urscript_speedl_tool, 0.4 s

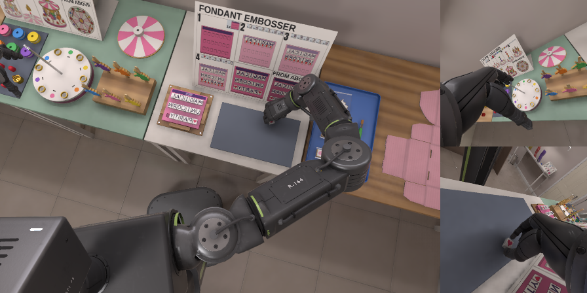R 174 879 272, -1 100 0, -95 -1 -31, 12, tips 12 22 104, 13 57 106, 6 36 62, -8 34 55, -18 33 50. L -499 559 291, 0 100 0, 17 0 -99, 81, tips 13 10 103, 18 -89 104, 3 -90 105, -11 -90 102, -24 -88 86. Base. Camera 909, -1 98 20, 100 1 0

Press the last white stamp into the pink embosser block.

speedl(in_tool([-0.001, 0.001, 0.002, 0.00, 0.00, 0.00]), a=5) # right
rq_move(229) # right
set_thumb([0.000, 0.009, 0.000]) # right
set_index([0.000, -0.012, 0.000]) # right
set_middle([0.000, 0.000, 0.000]) # right
set_ring([0.000, 0.000, 0.000]) # right
set_little([0.000, 0.000, 0.000]) # right
speedl(in_tool([0.000, 0.000, 0.000, 0.00, 0.00, 0.00]), a=5) # left
rq_move(0) # left
set_thumb([0.000, 0.000, 0.000]) # left
set_index([0.000, 0.000, 0.000]) # left
set_middle([0.000, 0.000, 0.000]) # left
set_ring([0.000, 0.000, 0.000]) # left
set_little([0.000, 0.000, 0.000]) # left
set_base([0.000, 0.000, 0.000])
